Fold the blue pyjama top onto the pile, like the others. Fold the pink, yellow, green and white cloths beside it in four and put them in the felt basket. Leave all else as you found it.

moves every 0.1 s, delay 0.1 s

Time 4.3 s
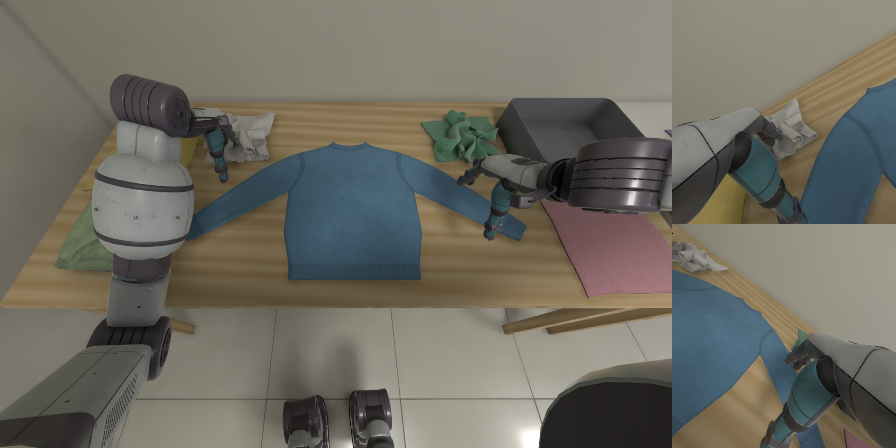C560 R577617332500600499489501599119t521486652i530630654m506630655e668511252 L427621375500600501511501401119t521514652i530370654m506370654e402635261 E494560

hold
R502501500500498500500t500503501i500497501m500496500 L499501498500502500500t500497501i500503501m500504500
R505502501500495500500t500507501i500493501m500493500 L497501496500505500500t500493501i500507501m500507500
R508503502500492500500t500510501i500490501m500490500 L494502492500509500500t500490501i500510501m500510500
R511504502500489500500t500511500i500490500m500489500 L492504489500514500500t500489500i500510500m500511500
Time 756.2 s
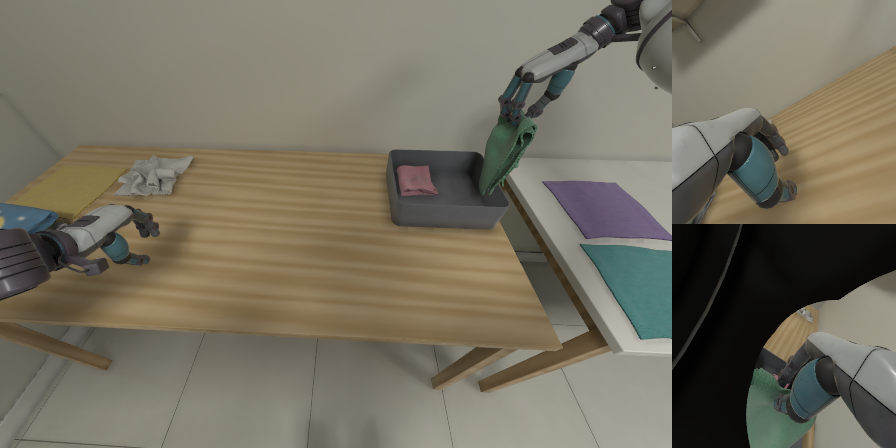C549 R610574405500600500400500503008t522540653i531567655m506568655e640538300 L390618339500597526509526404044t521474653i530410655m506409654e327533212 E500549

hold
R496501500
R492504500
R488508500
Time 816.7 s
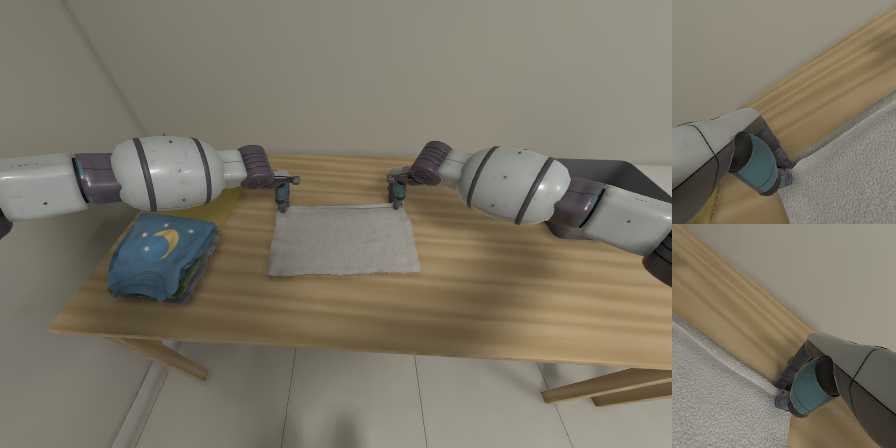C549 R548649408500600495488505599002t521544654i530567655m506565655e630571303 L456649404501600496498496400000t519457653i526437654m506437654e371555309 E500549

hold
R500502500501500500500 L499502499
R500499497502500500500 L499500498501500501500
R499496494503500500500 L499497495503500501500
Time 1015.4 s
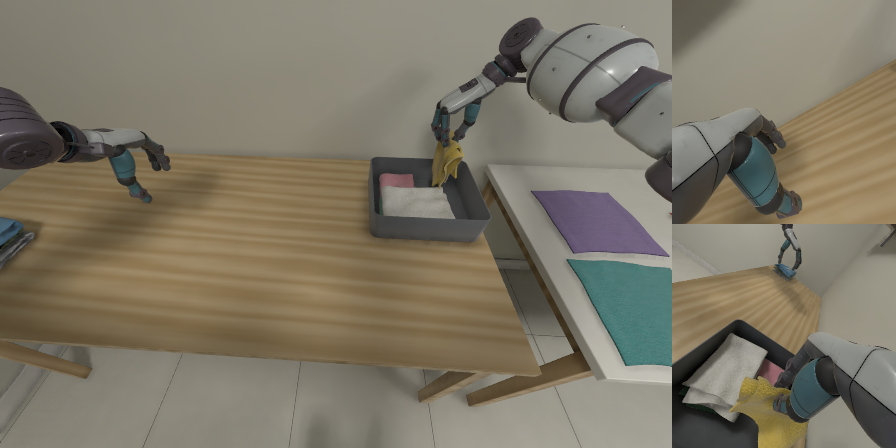C549 R579600422505600500400505503005t522538654i531564655m506563656e620545316 L392595370500599514502514401080t521492653i530392654m506392654e329533239 E500549

hold
hold
hold
hold
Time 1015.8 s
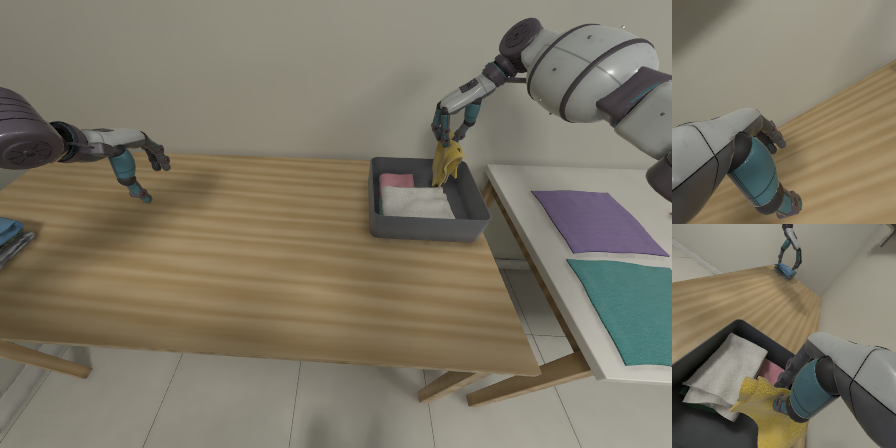C549 R580600422505600500400505503005t522538654i531564655m506563656e620545316 L392595370500599514502514401080t521492653i530392654m506392654e329533239 E500549

hold
hold
hold
hold
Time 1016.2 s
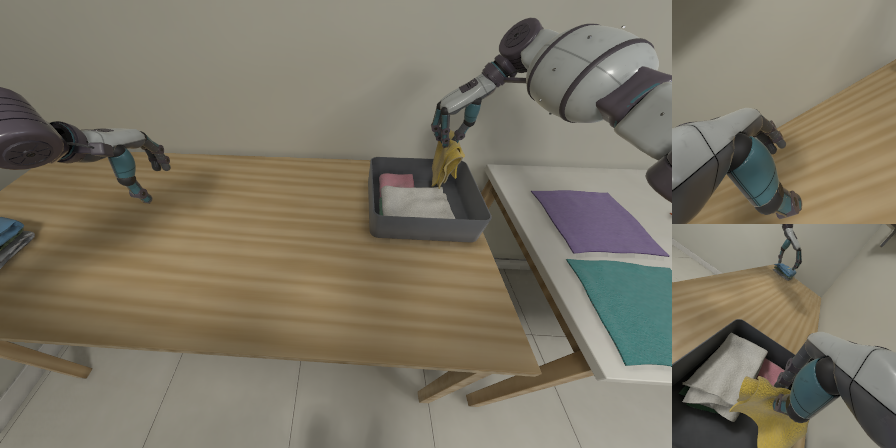C549 R580600422505600500400505503005t522538654i531564655m506563656e620545316 L392595370500599514502514401080t521492653i530392654m506392654e329533239 E500549

hold
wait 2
R498499500500500499500
R495499500
R491500501
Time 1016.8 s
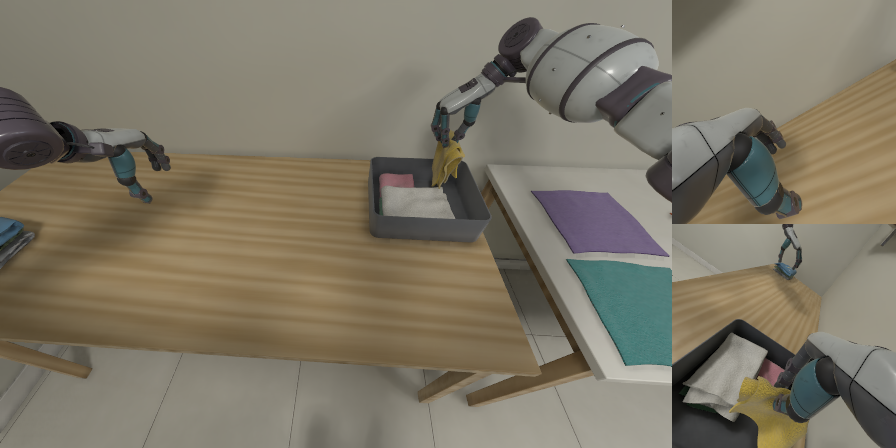C549 R579600422506600500400506503005t522538654i531564655m506563656e620545316 L392595370500599514502514401080t521492653i530392654m506392654e329533239 E500549

R490500501500500499500
R490500501e497497502
R490500500e498496502
R491502500
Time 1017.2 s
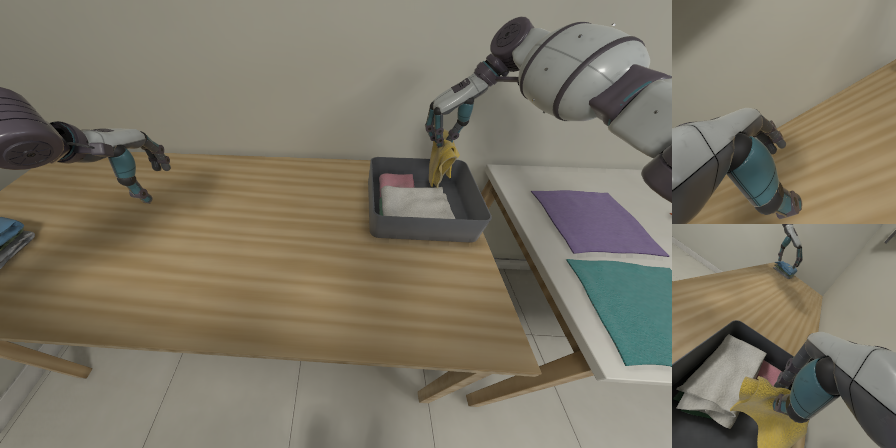C549 R575600422507600500400507503005t522538654i531564655m506563656e619545317 L392595370500599514502514401080t521492653i530392654m506392654e329533239 E500549

R492505500
R492508500
R492509501
R493509501
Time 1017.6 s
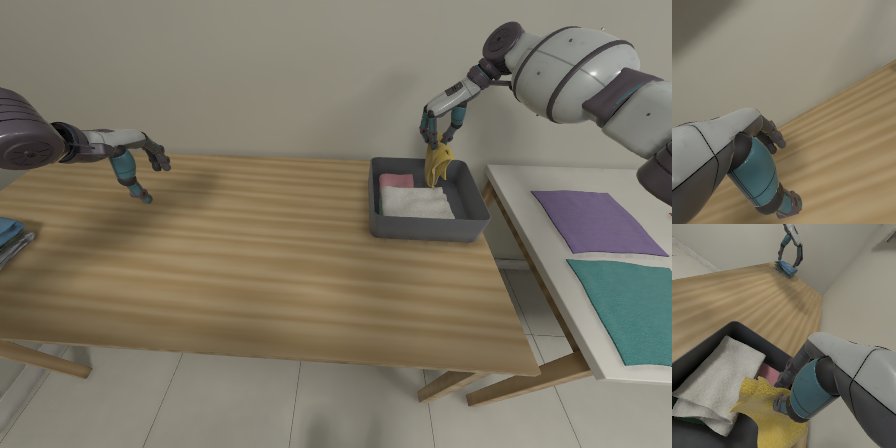C549 R571602422507600500400507503005t522538654i531564655m506563656e618545318 L392595370500599514502514401080t521492653i530392654m506392654e329533240 E500549

R493508500
R493508500
R494508500
R495509500500500501500
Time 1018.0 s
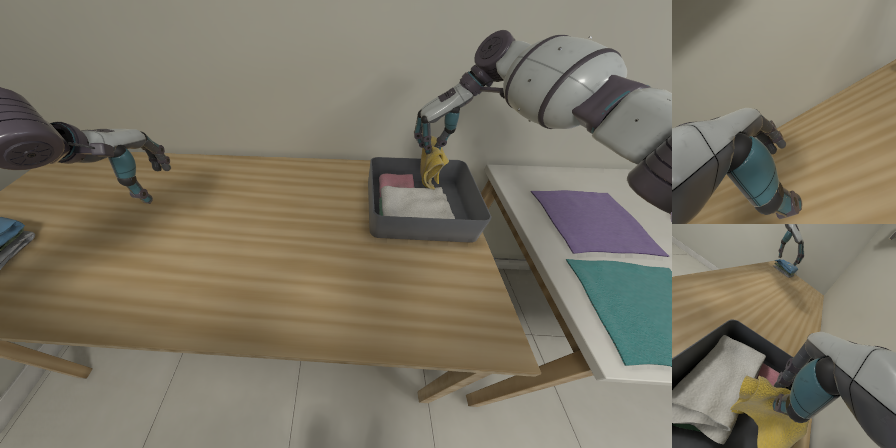C549 R568606422507600500400507503005t522538654i531564655m506563656e617547318 L392595370500599514502514401080t521492653i530392654m506392654e329533240 E500549

R495509500
R496507500
R497505500
hold
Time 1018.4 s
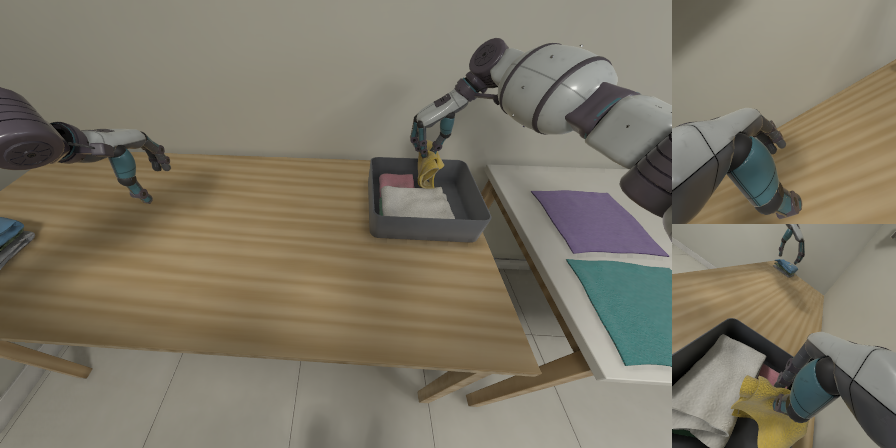C549 R566609422506600499400506503005t522538654i531564655m506563656e616549319 L392595370500599514502514401080t521492653i530392654m506392654e329533240 E500549

R500501500
hold
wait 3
R497500500500500501500
R495501500
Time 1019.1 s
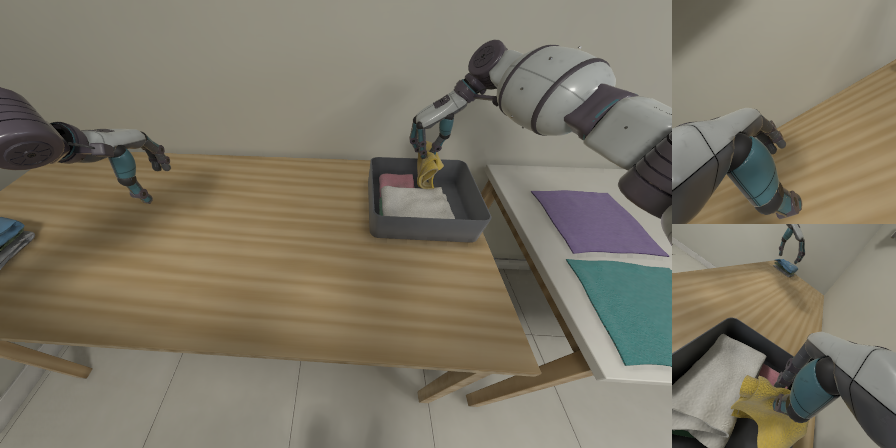C549 R566610422506600499400506503005t522538654i531564655m506563656e616550319 L392595370500599514502514401080t521492653i530392654m506392654e329533240 E500549

R492502501500500501500
R490503501
R489504500500500501500e498500501
R490505500501500502500
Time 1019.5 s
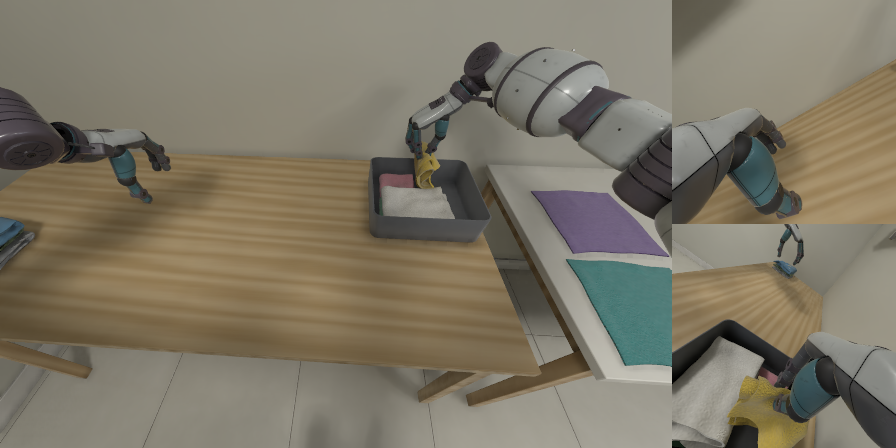C549 R562611422504600499400504503005t522538654i531564655m506563656e615551319 L392595370500599514502514401080t521492653i530392654m506392654e329533240 E500549

R491505501501500502500
R491507500500500503500
R491508500500500503500
R492510500500500503500
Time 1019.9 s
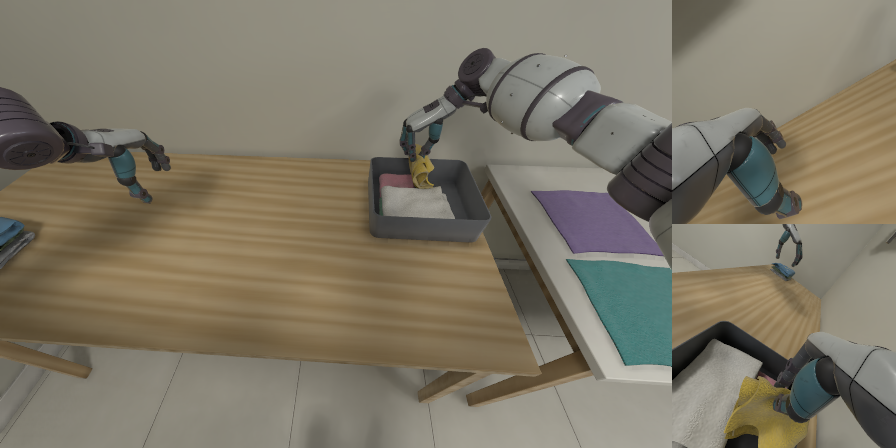C549 R558613422501600500400501504005t522538654i531564655m506563656e614552320 L392595370500599514502514401080t521492653i530392654m506392654e329533240 E500549

R492509501
R493509501500500502500
R493509500501500503500
R494510500501500503500
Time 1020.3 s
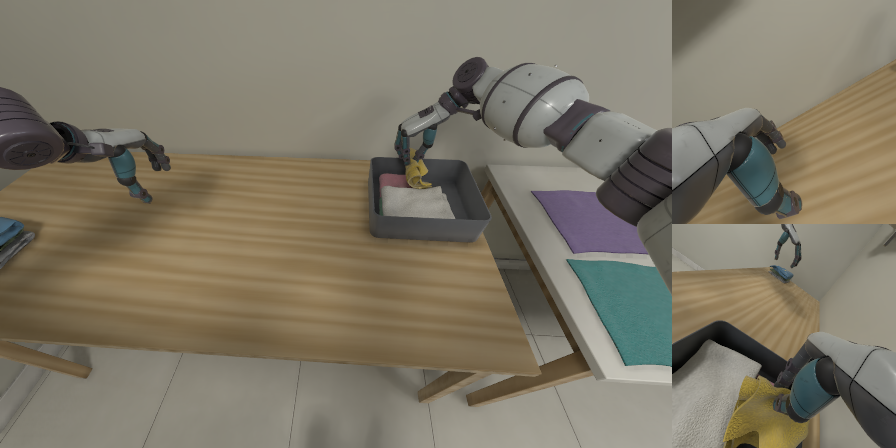C549 R555617423498600500400498504005t522538654i531564655m506564656e613555320 L392595370500599514502514401080t521492653i530392654m506392654e329533240 E500549

R494509500500500503500
R493508501500500504500m501487493
R493510500500500504500
R494510500500500503500
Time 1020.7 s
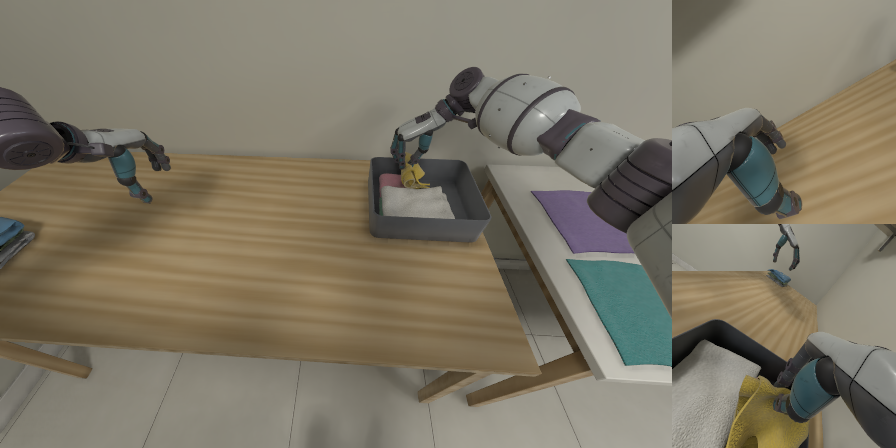C549 R552621423492600500400492504005t522538654i531564655m506564656e612559320 L392595370500599514502514401080t521492653i530392654m506392654e329533240 E500549

R494510500501500503500
R494509500501500504500e499505500
R494510500500500504500
R494509501500500504500
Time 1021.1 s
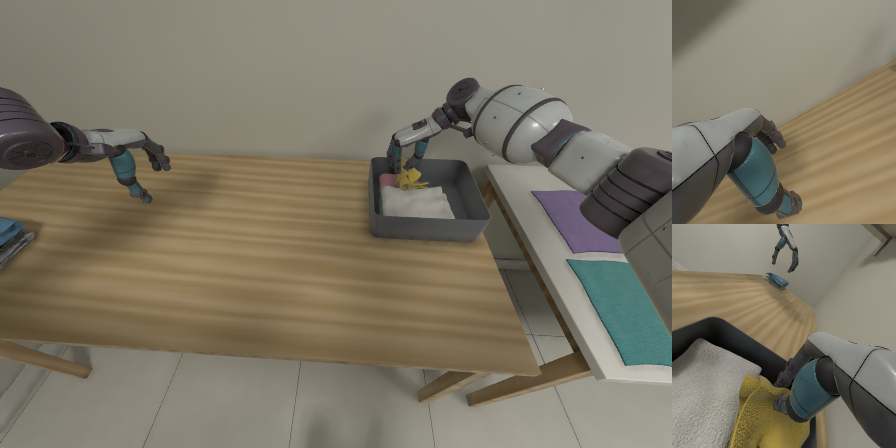C549 R549625423488599501401488504005t522538654i531564655m507564656e611562320 L392595370500599514502514401080t521492653i530392654m506392654e329533240 E500549

R494511500500500504500
R496510500500500504500t503533488
R497509500500500503500
R497507500500500502500
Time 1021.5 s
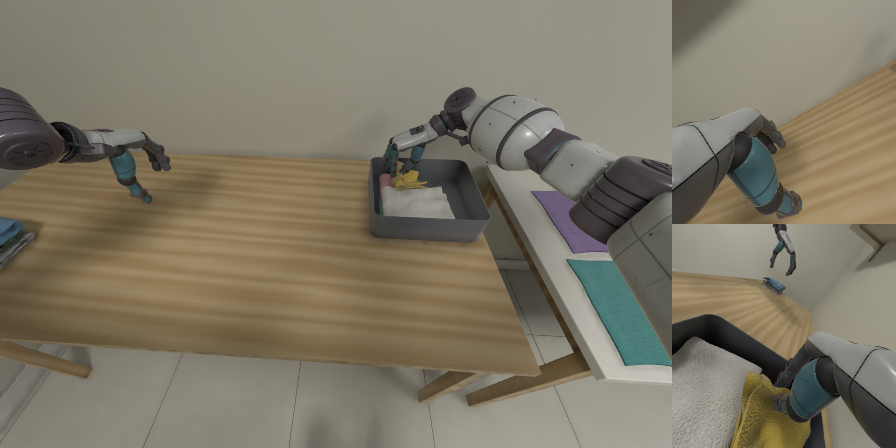C549 R547630423482598500402482503005t522539654i531564655m507564656e609565320 L392595370500599514502514401080t521492653i530392654m506392654e329533240 E500549

hold
hold
R500500500
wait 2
R501496500
R502492500500500498500
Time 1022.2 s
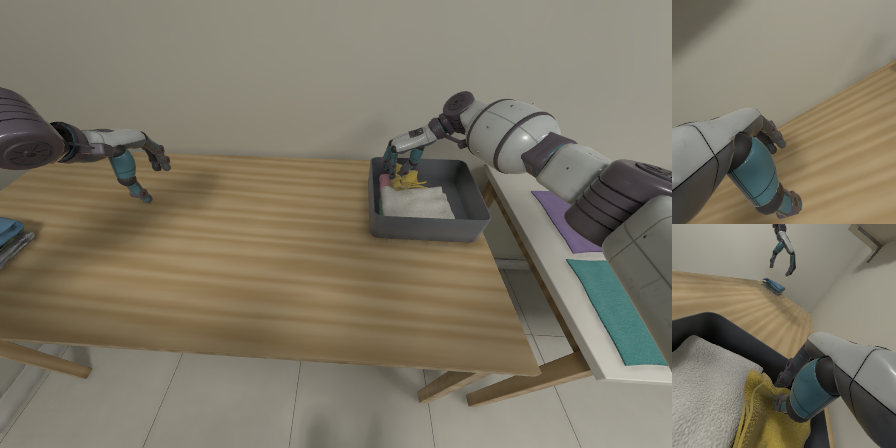C549 R546631423481598500402481504005t522539654i531564655m507564656e608567320 L392595370500599514502514401080t521492653i530392654m506392654e329533240 E500549

R504487500500500496500
R506484499500500496500
R507483499500500495500
R508484499500500495500
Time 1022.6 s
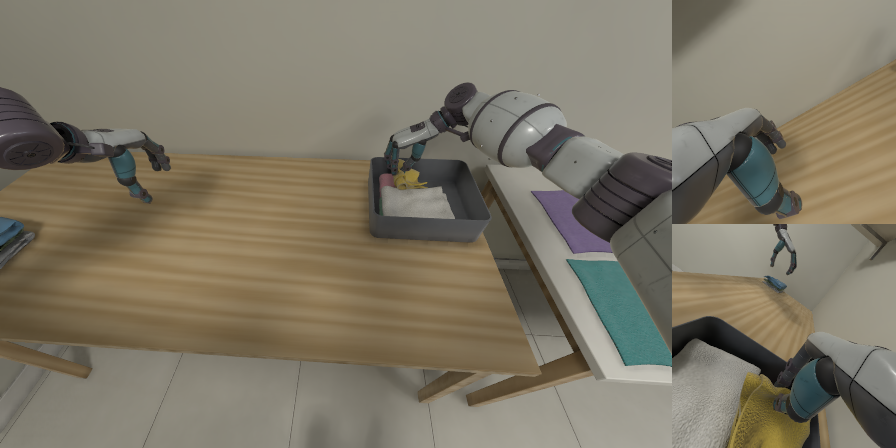C549 R548626423486599500401486503005t522539654i531564655m507564656e610564320 L392595370500599514502514401080t521492653i530392654m506392654e329533240 E500549

R508483499500500495500e505484502
R508484498499500495500e505484500
R508483498499500496500e505486500
R508485498500500497500e505490500
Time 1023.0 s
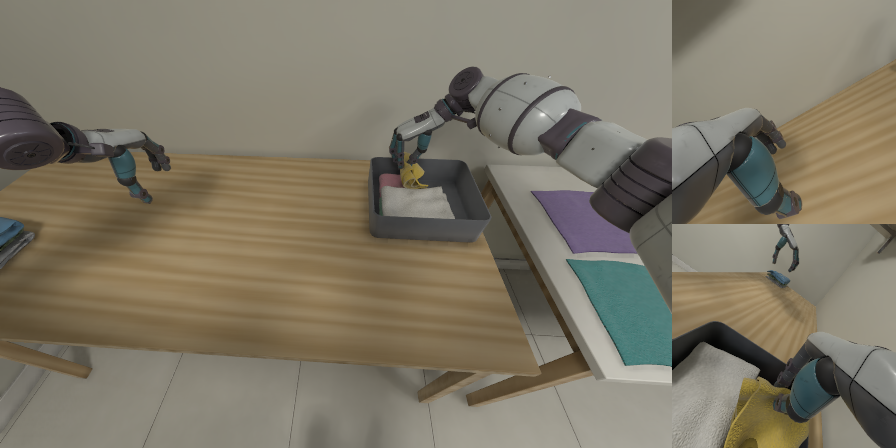C549 R551619422493600500400493504005t522538654i531564655m507564656e612557320 L392595370500599514502514401080t521492653i530392654m506392654e329533240 E500549

R509484498500500498500e506489498
R509483497500500498500
R508484497499500497500
R508484497
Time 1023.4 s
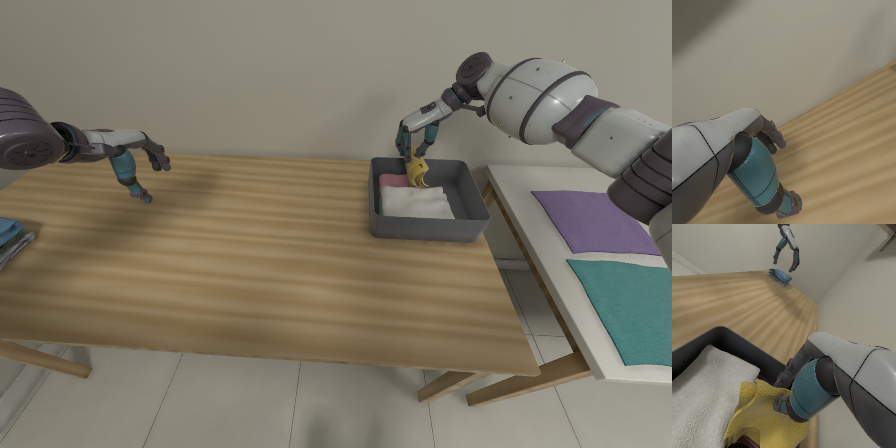C549 R555613421497600500400497504005t522538654i531564655m507564656e615553319 L392595370500599514502514401080t521492653i530392654m506392654e329533240 E500549

R508484496500500498500
R509484495
R508483495500500499500
R508483495
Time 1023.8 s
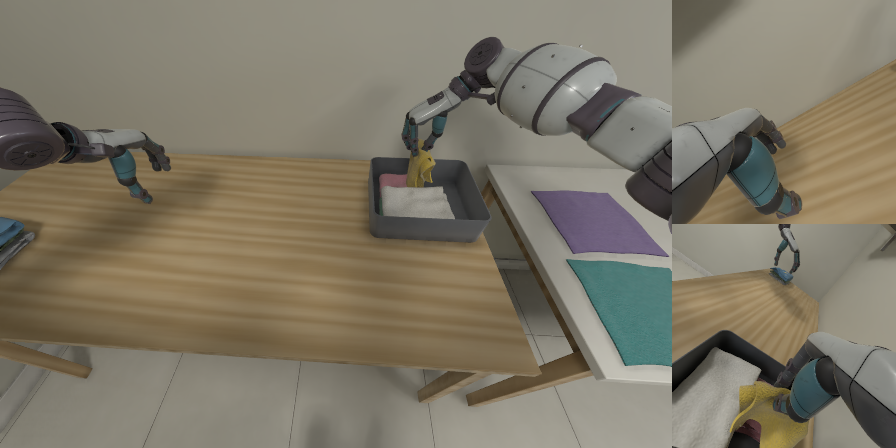C549 R559606420500600500400500504005t522538654i531563655m507563656e618549317 L392595370500599514502514401080t521492653i530392654m506392654e329533240 E500549

R509484494499500499500
R509486493
R508487493500499499500
R509489492e510492493
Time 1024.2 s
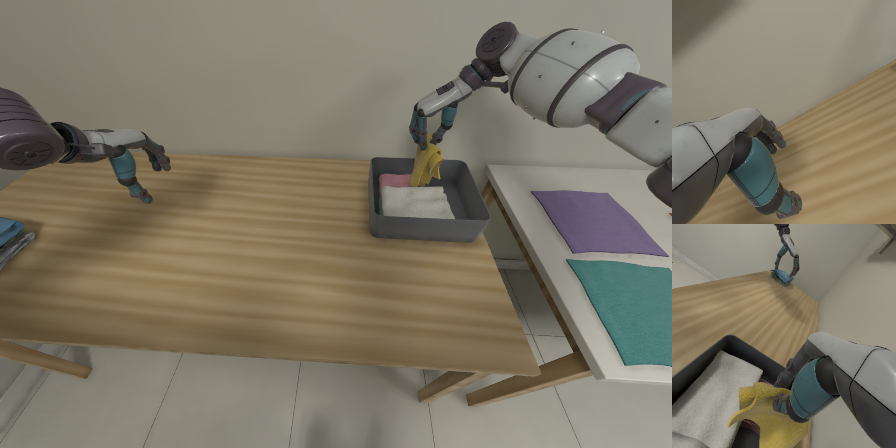C549 R563599417501600500400501504005t522538654i531563655m507563656e622547315 L392595370500599514502514401080t521492653i530392654m506392654e329533240 E500549

R511490490500500499500e513492490
R512492488e514494490
R513493487
R512494487
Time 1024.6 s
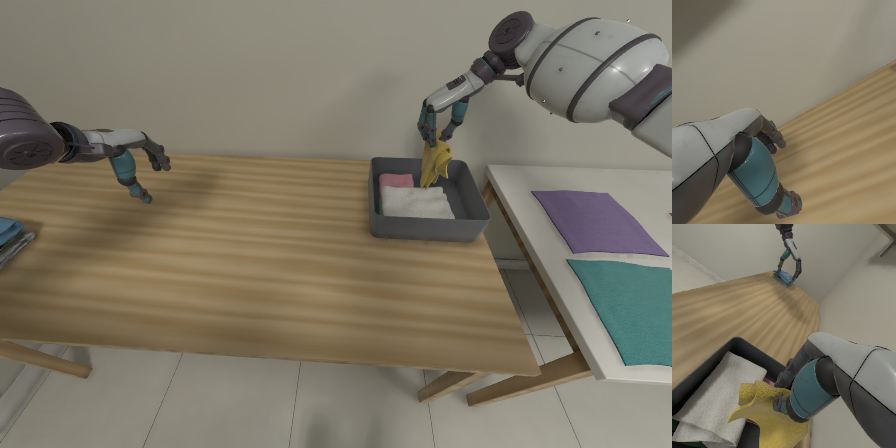C549 R567595413502600500400502503005t522538654i531563655m507563656e627543311 L392595370500599514502514401080t521492653i530392654m506392654e329533240 E500549

R512495487499500499500
R512498487
R511501487500500499500
R511503487500500499500
